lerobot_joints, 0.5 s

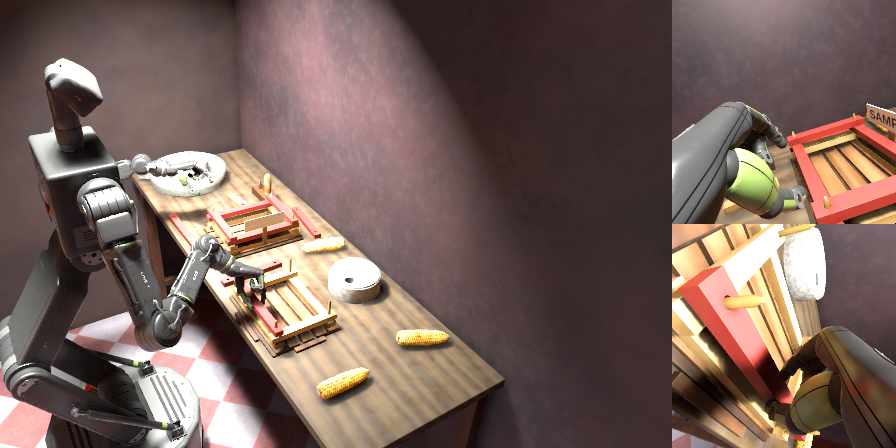R joints 3 38 -33 126 -16 -95 25, 382 -309 78, 0 -60 -80, 100 1 0, 12, tips 15 28 124, 16 63 126, 7 45 63, -10 43 56, -21 40 52. L joints -16 38 8 123 54 -30 11, 451 255 178, 49 -47 -73, -84 -2 -54, 30, tips 15 -16 125, 15 -78 125, 6 -44 74, -10 -40 66, -21 -39 60. Torso joints 447. Base. Camera -164 -1486 1175, 48 70 -53, 84 -54 5
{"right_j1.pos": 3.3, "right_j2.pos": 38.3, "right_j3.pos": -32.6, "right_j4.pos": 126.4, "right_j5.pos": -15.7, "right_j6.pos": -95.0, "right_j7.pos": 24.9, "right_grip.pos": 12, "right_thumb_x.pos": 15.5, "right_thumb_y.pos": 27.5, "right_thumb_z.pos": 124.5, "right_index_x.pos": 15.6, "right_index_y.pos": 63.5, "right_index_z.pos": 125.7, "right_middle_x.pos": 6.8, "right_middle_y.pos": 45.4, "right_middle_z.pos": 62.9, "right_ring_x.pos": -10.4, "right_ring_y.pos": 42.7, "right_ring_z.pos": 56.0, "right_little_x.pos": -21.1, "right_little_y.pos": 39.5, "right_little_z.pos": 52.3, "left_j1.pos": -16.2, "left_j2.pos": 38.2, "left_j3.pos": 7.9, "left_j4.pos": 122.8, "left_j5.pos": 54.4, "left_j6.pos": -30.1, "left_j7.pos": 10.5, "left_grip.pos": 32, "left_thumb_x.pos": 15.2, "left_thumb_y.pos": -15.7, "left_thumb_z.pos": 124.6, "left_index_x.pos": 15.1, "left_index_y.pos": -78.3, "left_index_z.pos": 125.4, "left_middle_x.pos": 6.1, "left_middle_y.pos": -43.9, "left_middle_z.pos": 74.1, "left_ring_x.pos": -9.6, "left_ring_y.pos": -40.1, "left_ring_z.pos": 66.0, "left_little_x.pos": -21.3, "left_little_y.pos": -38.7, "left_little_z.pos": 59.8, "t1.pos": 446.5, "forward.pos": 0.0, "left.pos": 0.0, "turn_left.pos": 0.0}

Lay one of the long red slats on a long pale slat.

{"right_j1.pos": 2.5, "right_j2.pos": 38.3, "right_j3.pos": -32.5, "right_j4.pos": 125.6, "right_j5.pos": -15.9, "right_j6.pos": -93.5, "right_j7.pos": 25.8, "right_grip.pos": 0, "right_thumb_x.pos": 16.1, "right_thumb_y.pos": 39.5, "right_thumb_z.pos": 121.5, "right_index_x.pos": 17.2, "right_index_y.pos": 51.5, "right_index_z.pos": 122.4, "right_middle_x.pos": 6.8, "right_middle_y.pos": 45.5, "right_middle_z.pos": 62.8, "right_ring_x.pos": -10.2, "right_ring_y.pos": 42.6, "right_ring_z.pos": 55.8, "right_little_x.pos": -20.3, "right_little_y.pos": 39.4, "right_little_z.pos": 52.8, "left_j1.pos": -16.2, "left_j2.pos": 38.2, "left_j3.pos": 7.8, "left_j4.pos": 122.8, "left_j5.pos": 54.5, "left_j6.pos": -30.1, "left_j7.pos": 10.5, "left_grip.pos": 32, "left_thumb_x.pos": 15.4, "left_thumb_y.pos": -15.9, "left_thumb_z.pos": 124.6, "left_index_x.pos": 15.1, "left_index_y.pos": -78.3, "left_index_z.pos": 125.4, "left_middle_x.pos": 5.8, "left_middle_y.pos": -44.2, "left_middle_z.pos": 73.7, "left_ring_x.pos": -9.7, "left_ring_y.pos": -40.0, "left_ring_z.pos": 66.0, "left_little_x.pos": -20.6, "left_little_y.pos": -38.8, "left_little_z.pos": 59.2, "t1.pos": 446.5, "forward.pos": 0.1, "left.pos": -0.1, "turn_left.pos": 0.0}
